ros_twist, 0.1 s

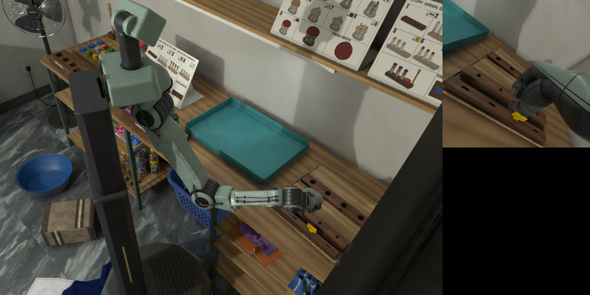R 615 -260 111, 12 5 -99, 93 34 13, 16, tips 19 39 149, 31 74 150, 8 73 150, -13 48 80. Base. Camera -116 -1086 1400, 28 68 -68, 93 -36 3

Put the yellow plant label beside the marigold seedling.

twist: {linear: {x: 0.046, y: -0.166, z: -0.018}, angular: {x: 0.00, y: 0.00, z: 0.00}}
gripper: {position: 0.016}
thumb: {thumb_x: 0.000, thumb_y: 0.000, thumb_z: 0.000}
index: {index_x: 0.000, index_y: 0.000, index_z: 0.000}
middle: {middle_x: 0.000, middle_y: 0.000, middle_z: 0.000}
ring: {ring_x: 0.000, ring_y: 0.000, ring_z: 0.000}
cmd_vel: {linear: {x: 0.000, y: 0.000}, angular: {z: 0.00}}
